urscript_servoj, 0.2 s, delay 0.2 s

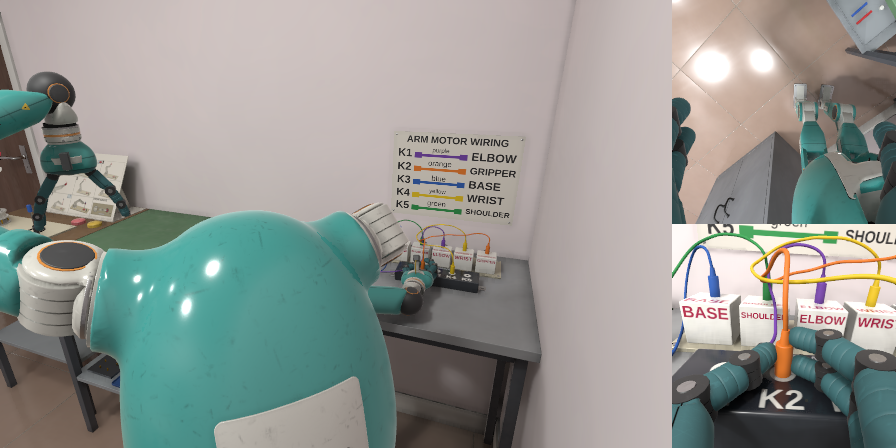R joints 68 -8 126 114 53 -62 -15, 374 -614 873, 71 -70 -2, -70 -71 11, 7, tips 0 -13 145, 12 11 146, -12 11 146. L joints 115 82 -61 112 -58 109 -27, 366 244 1179, 0 0 -100, 0 -100 0, 126, tips 0 75 145, 12 -74 147, -12 -74 147. Torso joints 461. Base. Camera -541 104 1453, 85 -39 -36, -42 -91 -1
servoj([1.1934, -0.1422, 2.2009, 1.9835, 0.9255, -1.0852, -0.2693]) # right
rq_move(241) # right
set_thumb([0.000, -0.013, 0.145]) # right
set_index([0.012, 0.011, 0.146]) # right
set_middle([-0.012, 0.011, 0.146]) # right
servoj([2.0057, 1.4395, -1.0606, 1.9612, -1.0180, 1.9022, -0.4628]) # left
rq_move(0) # left
set_thumb([0.000, 0.075, 0.145]) # left
set_index([0.012, -0.074, 0.147]) # left
set_middle([-0.012, -0.074, 0.147]) # left
set_torso([0.461])
set_base([0.000, 0.000, 0.0000])

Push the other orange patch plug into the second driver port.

servoj([1.1987, -0.2087, 2.2263, 2.1216, 0.8711, -1.1503, -0.1523]) # right
rq_move(206) # right
set_thumb([0.000, -0.022, 0.146]) # right
set_index([0.012, 0.019, 0.146]) # right
set_middle([-0.012, 0.019, 0.146]) # right
servoj([2.0055, 1.4383, -1.0611, 1.9603, -1.0186, 1.9023, -0.4626]) # left
set_base([0.000, 0.000, -0.0005])
